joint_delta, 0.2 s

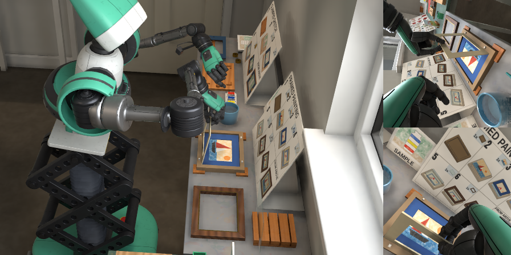R joints 107 17 -99 114 63 -88 100, 420 52 146, -10 -4 -99, 99 -3 -10, 0, tips 16 40 124, 24 52 125, 7 53 125, -10 42 56, -22 42 51. L joints 2 51 18 127 85 -71 -80, 462 267 177, 65 0 -76, 0 100 -1, 26, tips 15 -18 124, 15 -75 125, 6 -43 74, -10 -40 66, -22 -39 60. Torso joints 213. Base. Camera 368 -1507 1316, -1 79 -61, 100 4 4

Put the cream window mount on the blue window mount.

R490501511453553517447501t503515494i497490496m499493496r500500500l501500501 L500500498499499501500501t500501500i500499500m500500500r500500500l500500500 B500500500
